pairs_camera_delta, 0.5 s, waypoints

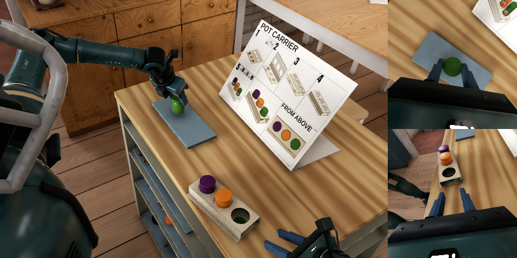R 188 254 781, -56 -8 83, 77 -42 48, 36. L -51 -100 1127, 28 43 86, 79 40 -46, 43. Camera 769, 0 -74 -68

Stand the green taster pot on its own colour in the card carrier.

R: position x=+0 y=+0 z=+0 | L: position x=+30 y=+16 z=-83 rotation rx=+0.2 ry=+10.6 rz=+9.7 grip=-8
